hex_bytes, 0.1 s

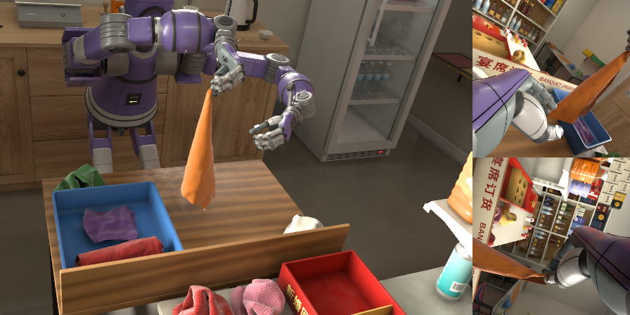R 26 501 1135, -50 38 -78, 84 0 -54, 0, tips 14 43 124, 21 51 126, 4 48 125, -13 47 122. L 170 696 1290, -91 34 -24, -25 0 97, 28, tips 15 -25 125, 21 -68 125, 4 -68 125, -12 -69 122. Base. Camera 927, 8 52 85, 99 -16 0

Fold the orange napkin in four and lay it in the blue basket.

800800800800800800FFF800800800800800800800800800800800800800800800800800800B50800800800800800800800800800800800800800800800
